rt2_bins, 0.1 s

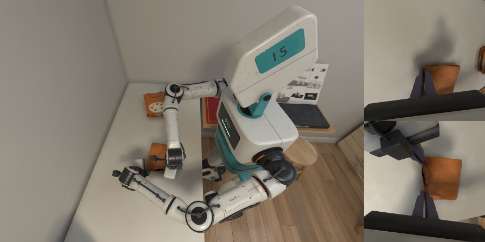R 411 41 854, 6 -25 -97, -40 -89 20, 6. L 533 6 808, -18 -44 -88, -6 -89 45, 6. Base. Camera 434 403 1675, -13 -63 -77, -98 19 1

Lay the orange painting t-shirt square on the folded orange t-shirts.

0 128 128 128 128 128 128 241 128 127 130 130 127 126 243 128 128 128
